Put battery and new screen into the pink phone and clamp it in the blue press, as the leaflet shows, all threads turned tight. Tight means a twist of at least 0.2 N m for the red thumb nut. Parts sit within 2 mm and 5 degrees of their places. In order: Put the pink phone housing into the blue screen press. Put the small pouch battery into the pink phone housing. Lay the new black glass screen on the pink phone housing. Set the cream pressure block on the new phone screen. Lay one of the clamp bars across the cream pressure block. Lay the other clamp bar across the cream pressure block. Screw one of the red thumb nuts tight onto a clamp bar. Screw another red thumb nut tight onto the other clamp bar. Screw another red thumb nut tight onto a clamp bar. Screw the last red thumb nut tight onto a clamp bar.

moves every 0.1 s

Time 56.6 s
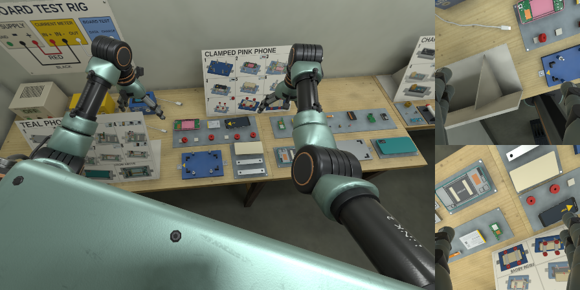C563 R563652362500600500404500530126t500425646i512574647m488574647e558596282 L439646359500600500596500470126t500575645i512426647m488426647e413612288 E517561

R501499498t500501500i500499500m500499500 L501499498
R503503494500504501500t500509500i500491500m500491500 L501494498501500500500
R508510489500511501500t500512500i500488500m500488500 L500488498503500499500
R512518482500517502500t500511500i500489500m500489500 L500481498505500498500
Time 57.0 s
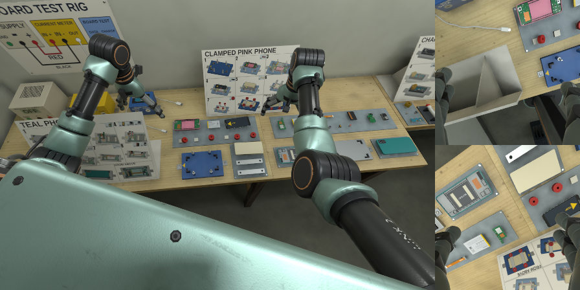C563 R565655360499600500408499539112t500435646i512563647m488563647e558598281 L439643359501600502596500470126t500575645i512426647m488426647e412611287 E517561

R514521478500521502500t500508499i500490499m500490499 L500478497507500498500
R516523473500524502500t500506500i500489500m500489500 L500476498507500498500
R517524470499526502500t500506500i500489500m500489500 L500477498507500498500
R518526465499528502500t500506500i500488500m500488500 L501478498506500498500
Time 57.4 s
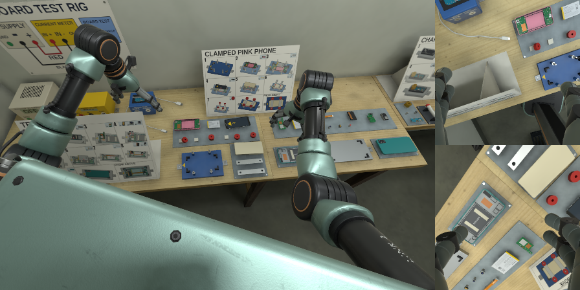C563 R572665349496600500427497568091t500443646i512551647m488551647e560609272 L439634359504599512596500470126t500575645i512426647m488426647e403605287 E517561

R519525462499529502500t500507500i500490500m500490500 L501480498505500498500
R519525458499530501500t500508500i500496500m500496500 L501486498504500499500
R519523455498531500500t500508500i500497500m500497500 L500493498
R517521453498531500500t500499500i500499500m500499500
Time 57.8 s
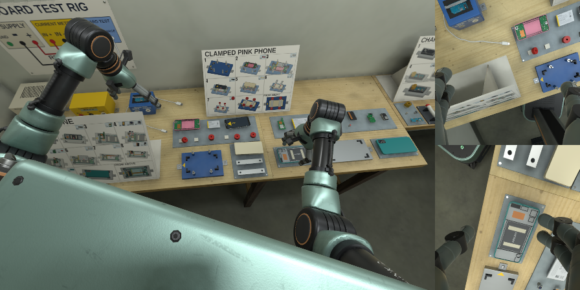C563 R579675332495600500463498593075t500452646i512544647m488544647e562620257 L439629359505598517596501470126t500575645i512426647m488426647e398601286 E517561

R516518451498531500500t500504500i500492499m500492499
R514516448499531499500t500502500i500499500m500499500
R513512448499530499500t500505500
R511508448498528499500
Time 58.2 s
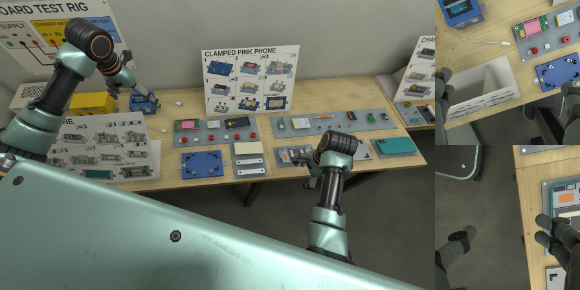C563 R585681311496600501507499600071t500454646i512542647m488542647e563628237 L439629359505598517596500470126t500575645i512426647m488426647e398601286 E517561

R508504451498526499500
R506502453499525499500
R504500455499523498500t500501500
R503498459499520498500
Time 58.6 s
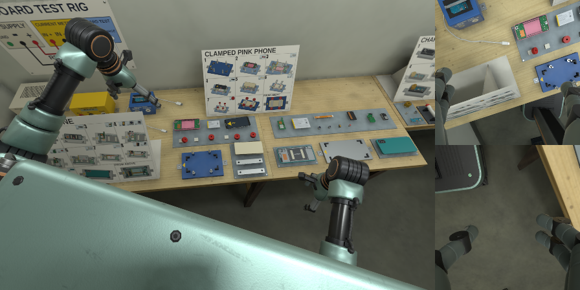C563 R587682293499600501540500592070t500455646i512542647m488542647e564631218 L439629360505598517596500470126t500575645i512426647m488426647e398601286 E517561

R501496463499518499500
R500495468499516499500
R499495473500513500500
R500496481500509500500
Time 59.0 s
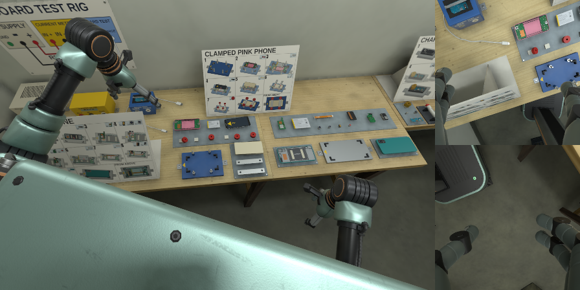C563 R587680280500600500559500581070t500456646i512543647m488543647e565630205 L439630360505598517596500470126t500575645i512426647m488426647e398601287 E517561

R500498491
hold
hold
hold
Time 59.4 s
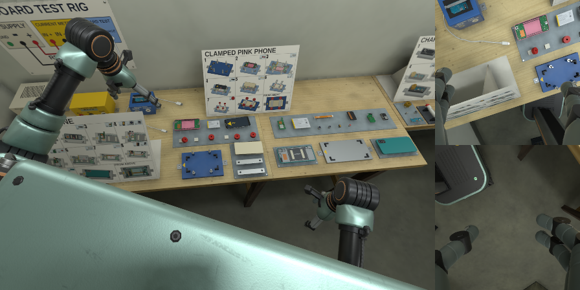C563 R587680279500600500560500580070t500456646i512543647m488543647e566630203 L439630360505599517596500470126t500575645i512426647m488426647e398601287 E517561

hold
R501499498 L500498497
R501499497 L500497497
hold
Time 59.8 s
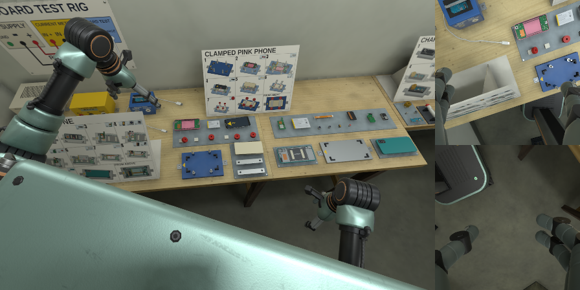C563 R587680279500600500560500580070t500456646i512543647m488543647e566630203 L439629359505598517596500470126t500575645i512426647m488426647e398601286 E517561

hold
hold
B500500501
B501503507
L501499498 B503507518
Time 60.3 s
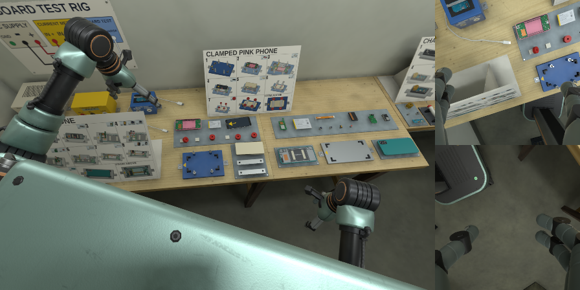C563 R586680279500600500560500580070t500456646i512543647m488543647e565630202 L439629360504598517596501470126t500575645i512426647m488426647e398601287 E517561

B505512530
L498501500500500499500 B507517542
L497501501 B508522552
L497500500 B510526562
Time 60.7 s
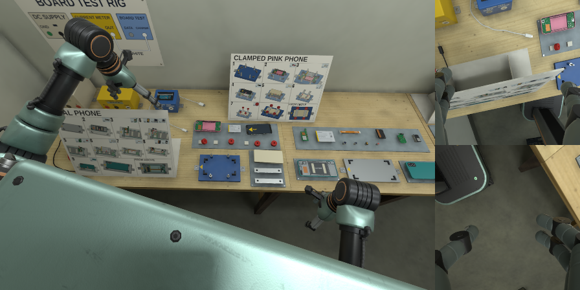C563 R587680279500600500560500580070t500456646i512543647m488543647e566630200 L439629360505598517596500470126t500575645i512426647m488426647e400601288 E517561

B511528570
B511530575
B511533580
B511533581
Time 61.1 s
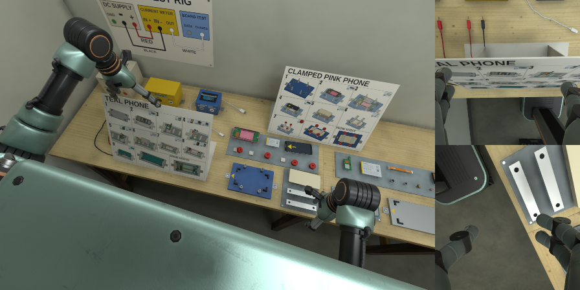C563 R587680279500600500560500580070t500456646i512543647m488543647e566630199 L439629359505598517596500470126t500575645i512426647m488426647e400600288 E517561

B512533581
B511531578
B511531575
B510527567
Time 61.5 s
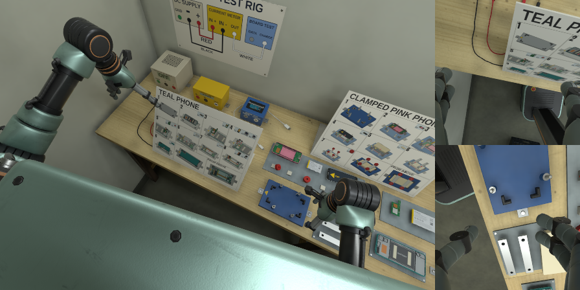C563 R587680278500600500560500580070t500456646i512543647m488543647e567630199 L439629359505598517596500470126t500575645i512426647m488426647e400600287 E517561

R501499498 B509524559
B508521552
B506516540
B505511528
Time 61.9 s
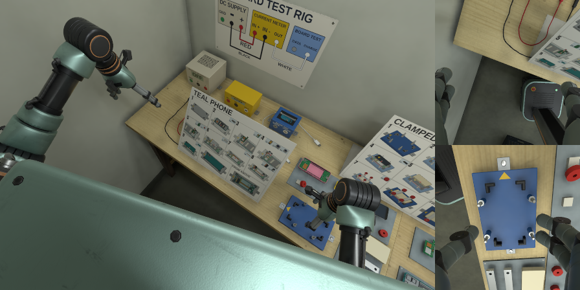C563 R587679278500600500560500580070t500456646i512543647m488543647e567630201 L439629359506598517596500470126t500575645i512426647m488426647e399600286 E517561

B503506516
hold
hold
hold
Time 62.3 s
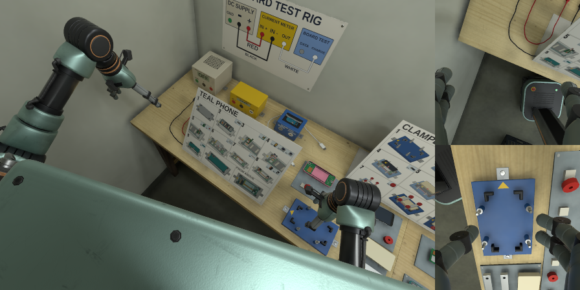C563 R587680279500600500560500580070t500456646i512543647m488543647e566630202 L439629359505598517596500470126t500575645i512426647m488426647e397601286 E517561

hold
hold
hold
hold
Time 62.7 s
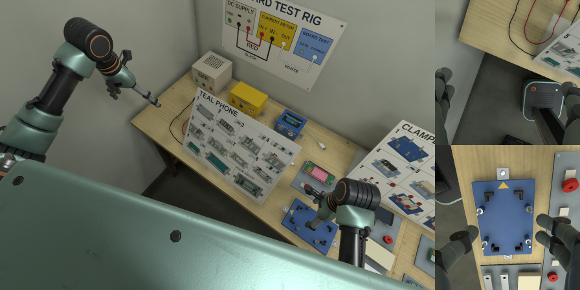C563 R587680279500600500560500580070t500456646i512543647m488543647e566630202 L439629359505598517596500470126t500575645i512426647m488426647e398601286 E517561

hold
hold
E493498
E470490
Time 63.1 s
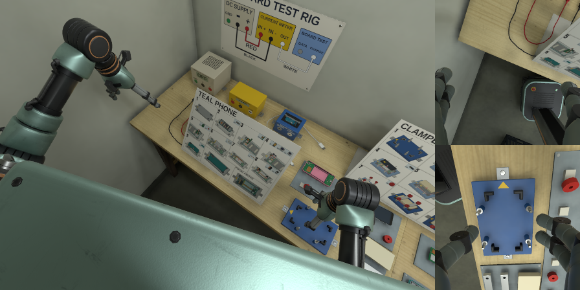C563 R586680280500600500559500581070t500456646i512543647m488543647e566630203 L437629359505598517596500472126t500575645i512426647m488426647e397601285 E517561

E438480
E406469
E386463
E386463
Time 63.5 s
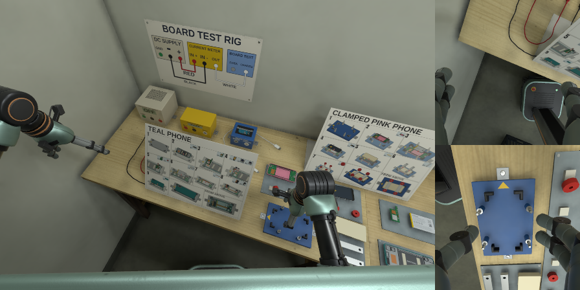C556 R563682304500600500525500597070t500456646i512543647m488543647e572632226 L395632323499598517600500509126t500575645i512426647m488426647e384603240 E495554

E407470
E442481
hold
hold
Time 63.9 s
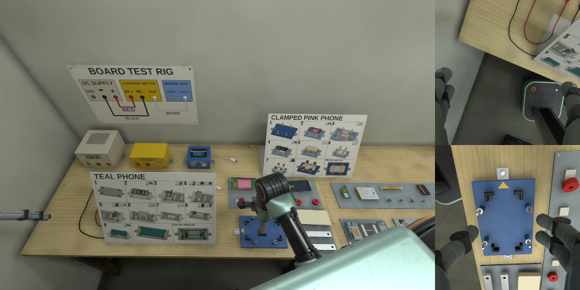C551 R542684315500600500500500600070t500456646i512543647m488543647e571634242 L375634291494598516594500534126t500575645i512426647m488426647e386605208 E480549

hold
hold
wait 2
R500500508
R498502518
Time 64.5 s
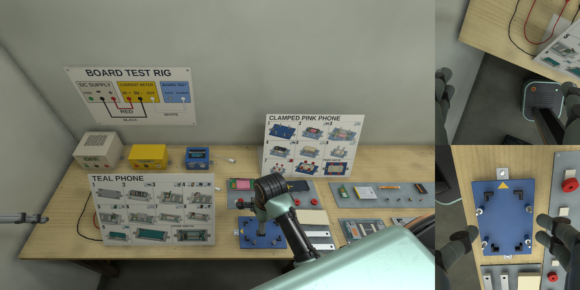C551 R541684317500600500499500600070t500456646i512543647m488543647e570634243 L375634290494598516594500534126t500575645i512426647m488426647e386605207 E480549

R497503531
R496504540
R495504547
R494505549
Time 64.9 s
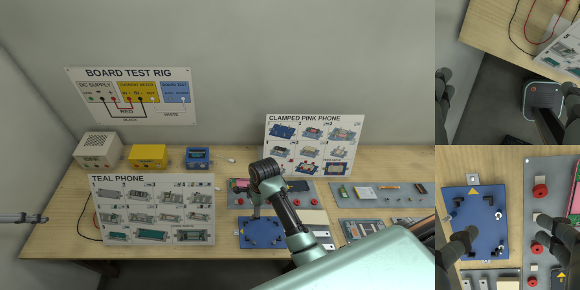C551 R539686332500600500499500600070t500456646i512543647m488543647e568635259 L375634290494598516594500534126t500575645i512426647m488426647e386605207 E480549

R494505549
R494505548
R494504548
R495505547
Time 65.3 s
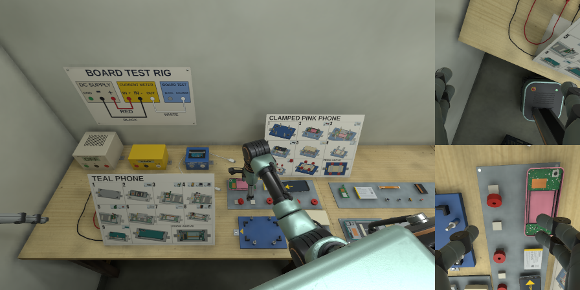C551 R536689353500600499499501600070t500456646i512543647m488543647e562631278 L375634290494598516594500534126t500575645i512426647m488426647e386605206 E480549

R496509538501501500500
R497513527501503500500
R499512513
R500508504
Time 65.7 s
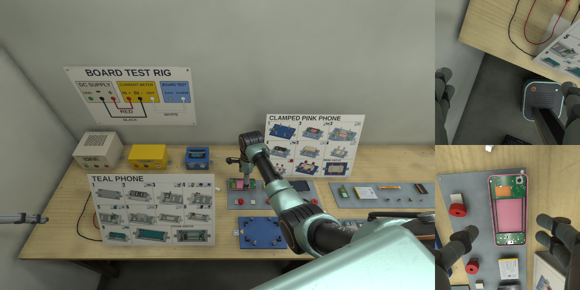C551 R535693365500600499502501600070t500456646i512543647m488543647e558626289 L375634290494598516594500534126t500575645i512426647m488426647e386605206 E480549

hold
hold
hold
hold
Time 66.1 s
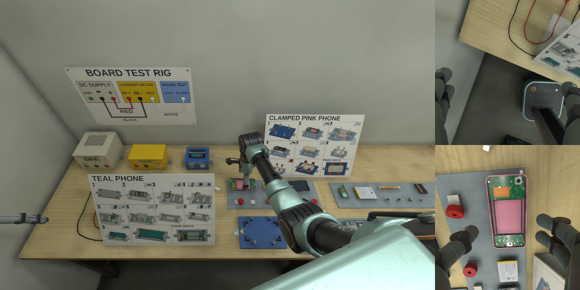C551 R534694365500600500502500600070t500456646i512543647m488543647e557626290 L375634290494598516594500534126t500575645i512426647m488426647e386605206 E480549

R500509500
R500520500
R500525500
R501523500
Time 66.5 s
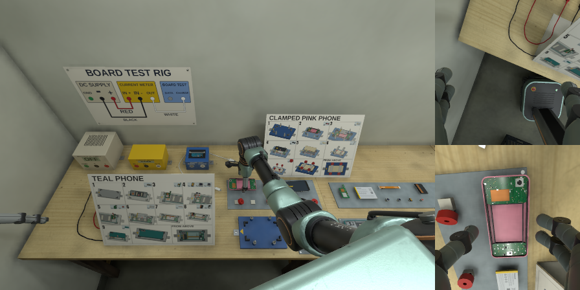C551 R534701366500600500502500600070t500456646i512543647m488543647e556625291 L375634290494598516594500534126t500575645i512426647m488426647e386605206 E480549

R501515500
R501507499
hold
hold
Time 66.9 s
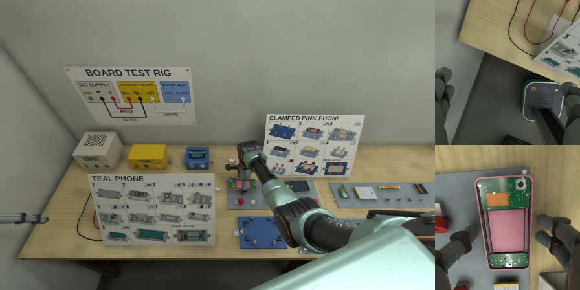C551 R534706366500600500502500600070t500456646i512543647m488543647e555625292 L375634290494598516594500534126t500575645i512426647m488426647e386605206 E480549

Rt500504500i500496500m500496500
Ri500495500m500495500
R501499500t500504500
Rt500505500i500495500m500495500
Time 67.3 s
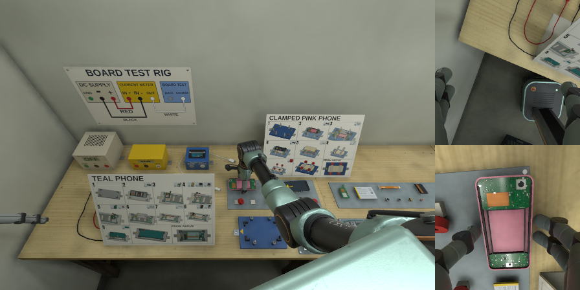C551 R534706366500600500502500600063t500459646i512539647m488539647e555625292 L375634290494598516594500534126t500575645i512426647m488426647e386605206 E480549

Rt500505500i500495500m500495500
Rt500505500i500495500m500495500
Rt500500499i500499500m500499500
Rt500508498i500495499m500495499
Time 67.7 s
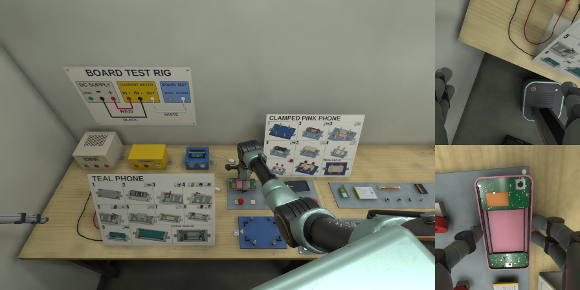C551 R534706366500600500502500600057t500462646i512536647m488536647e555625292 L375634290494598516594500534126t500575645i512426647m488426647e386605206 E480549

Rt500516497i500489498m500489498
Rt500522495i500484497m500484497
hold
Rt500521495i500483497m500483497
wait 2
R501488499
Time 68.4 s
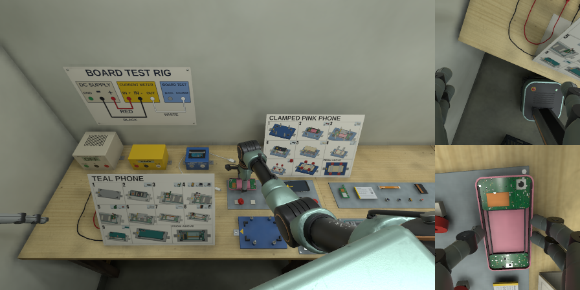C551 R534706366500600500502500600053t500464645i512535647m488535647e555625292 L375634290494598516594500534126t500575645i512426647m488426647e386605206 E480549

R501477498
R503466492
R505463483
R510471468
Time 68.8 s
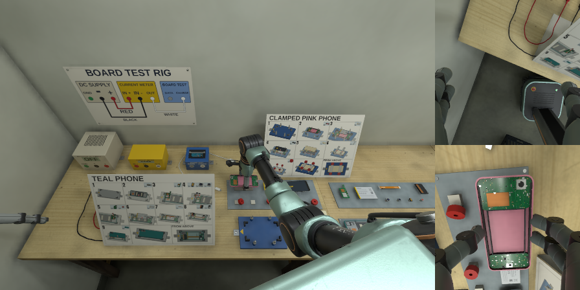C551 R535694363500600501502499600053t500464645i512535647m488535647e559628286 L375634290494598516594500534126t500575645i512426647m488426647e386605206 E480549

R514484455
R516495447500499500500
R516499445
R516500444
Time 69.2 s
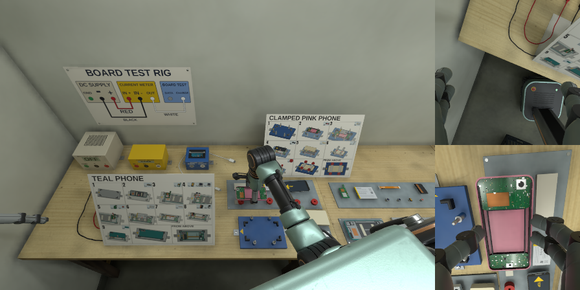C551 R541690343500600501501499600053t500464645i512535647m488535647e568634267 L375634290494598516594500534126t500575645i512426647m488426647e386605206 E480549

R516500445
R516500446499499501500
R516501449
R512507461500499500500
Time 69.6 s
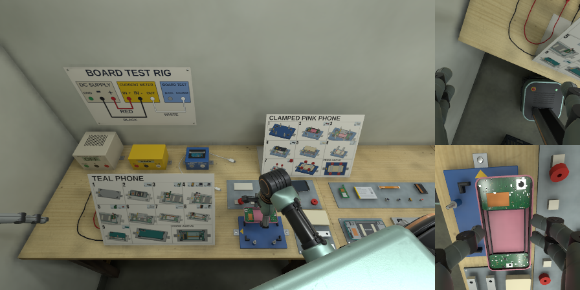C551 R547690321499600501500499600053t500464645i512535647m488535647e579633247 L375634290494598516594500534126t500575645i512426647m488426647e386605207 E480549

R508516473
R504525487
R502528495
R500520500
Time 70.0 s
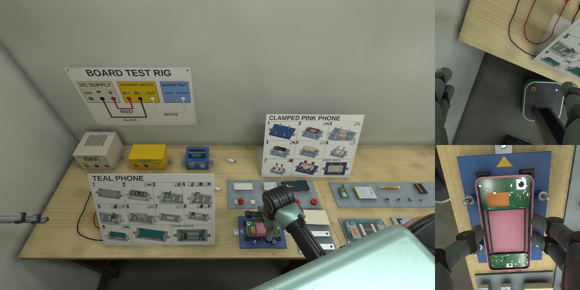C551 R549699314500600501500499600053t500464645i512535647m488535647e579632241 L374634290494598516594500534126t500575645i512426647m488426647e386605207 E480549

R501509500
hold
hold
hold
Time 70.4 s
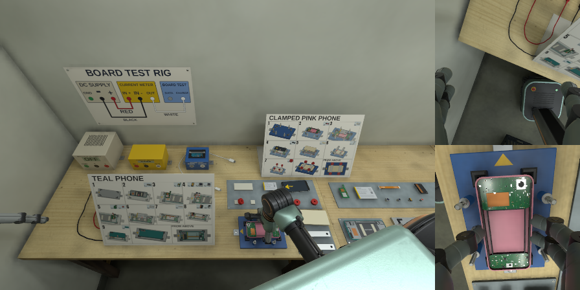C551 R549701314500600501500499600053t500464645i512535647m488535647e579632240 L375634290494598516594500534126t500575645i512426647m488426647e386605207 E480549

hold
R500501500
R500503500
R500504499
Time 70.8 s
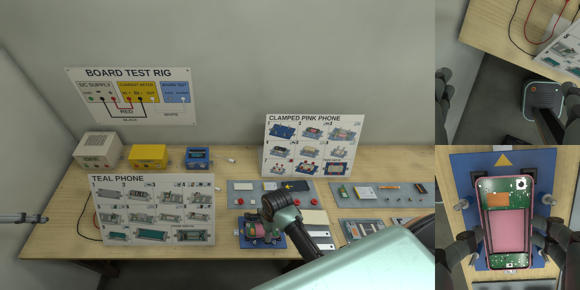C551 R549702314500600501500499600053t500464645i512535647m488535647e579632240 L374634290494598516594500534126t500575645i512426647m488426647e386605207 E480549

R501504499
R501504499
R501504499
R500504499
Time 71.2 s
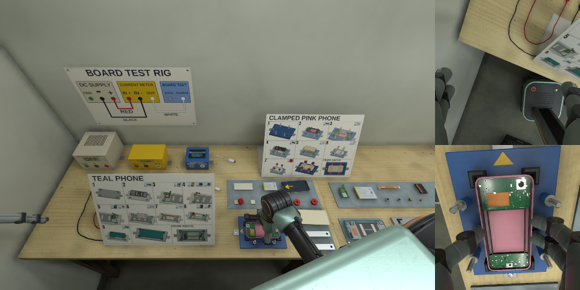C551 R549704314500600501500499600053t500464645i512535647m488535647e578633241 L375634290494598516594500534126t500575645i512426647m488426647e386605207 E480549

R500504500
R501503500
hold
hold
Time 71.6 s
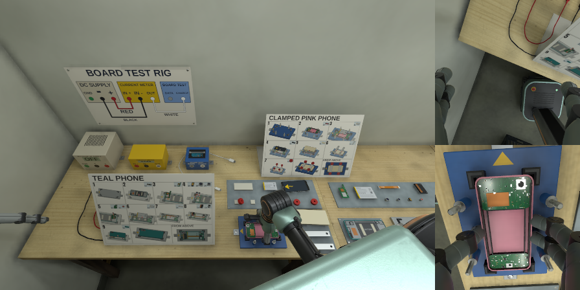C551 R549705315500600501500499600053t500464645i512534647m488534647e578633241 L374634290494598517594500534126t500575645i512426647m488426647e386605207 E480549

hold
R501501499t500516497i500487498m500488498
R501500499t500505499i500496499m500496499
Rt500499500i500501500m500501500
R501499499t500498500i500502500m500502500
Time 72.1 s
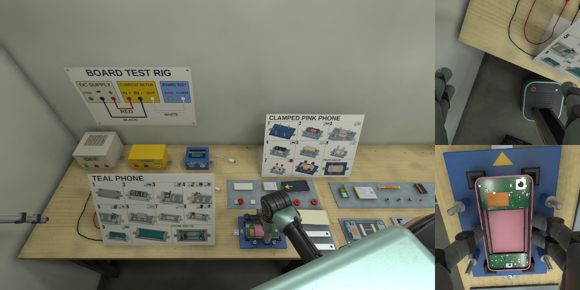C551 R549705314500600501500499600055t500463645i512535647m488535646e578633241 L374634290494598516594500534126t500575645i512426647m488426647e386605207 E480549

Rt500497500i500503500m500503500
Ri500503500m500503500
hold
hold
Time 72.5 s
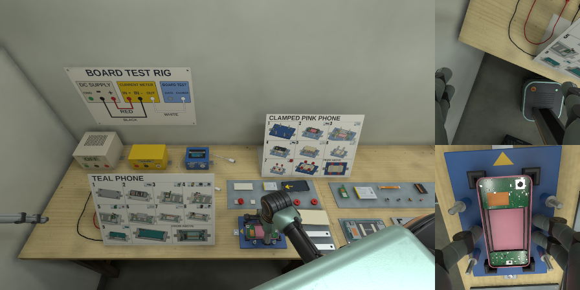C551 R549704314500600501500499600061t500460645i512538647m488538647e578633241 L375634290494598516594500534126t500575645i512426647m488426647e386605207 E480549

R501489499t500504500i500496500m500496500
R501477500t500512500i500488500m500488500
R502468503t500512500i500488500m500488500
R504465509t500503500i500497500m500498500
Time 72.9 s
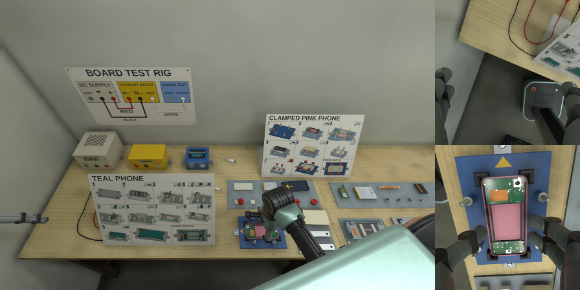C551 R549697315500600501500499600044t500469645i512530647m488530647e580632241 L375634290494598516594500534126t500575645i512426647m488426647e386605207 E480549

R509474523t500509498i500493498m500493498
R514487538t500503500i500497500m500498500
R518496549t500510498i500492499m500492499
R519499554t500499501i500500501m500500501
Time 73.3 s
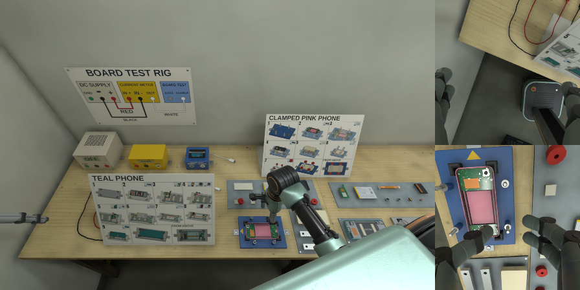C551 R554690329500600501500499600033t500475645i512525646m488526646e586631255 L374634290494598516594500534126t500575645i512426647m488426647e386605207 E480549

R519499554
R519499553500500500500
R519499553500499500500m500501500
R518501550
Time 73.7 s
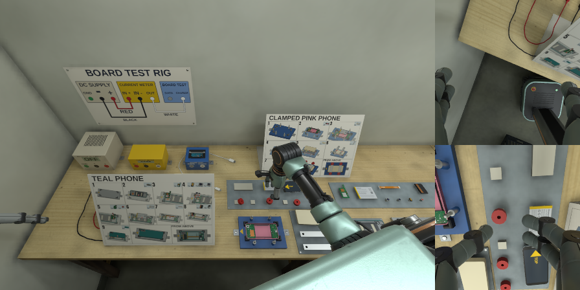C551 R561690351500600500499500600035t500473645i512526647m488526647e585628275 L375634290494598516594500534126t500575645i512426647m488426647e386605206 E480549

R514510538
R509518525
R504516511
R501509503
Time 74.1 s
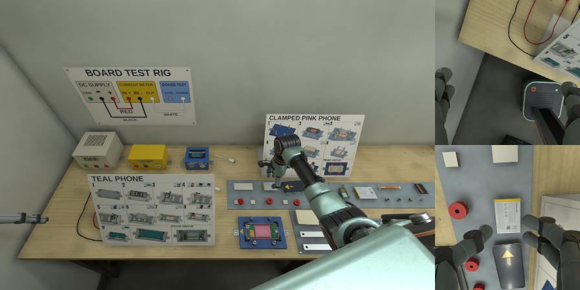C551 R565695363499600500499500600036t500473645i512526647m488526646e581625286 L375634290494598516594500534126t500575645i512426647m488426647e386605206 E480549

hold
hold
hold
hold
